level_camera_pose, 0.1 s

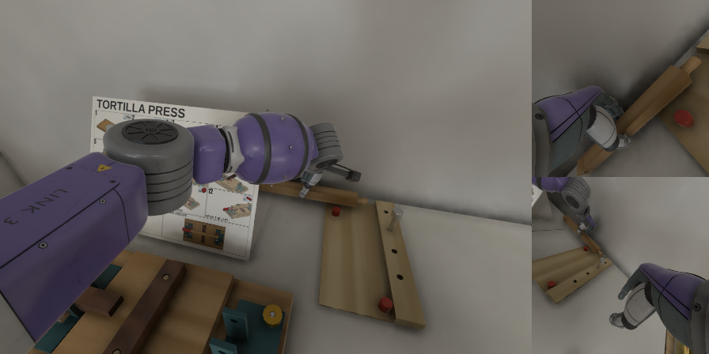R 376 261 172, 0 100 0, 0 0 100, 17, tips 15 24 125, 15 69 126, 6 43 74, -10 40 66. L 103 412 506, -24 97 8, -31 0 -95, 23, tips 15 -27 124, 23 -65 125, 7 -65 125, -10 -41 58. Base. Camera 443, 0 59 81, 100 0 0
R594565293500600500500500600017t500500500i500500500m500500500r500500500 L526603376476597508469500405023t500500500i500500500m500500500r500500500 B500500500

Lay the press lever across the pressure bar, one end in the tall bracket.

Ri499500500 L525598373478597512454500411008t501486496i499506498m500507497r500499498
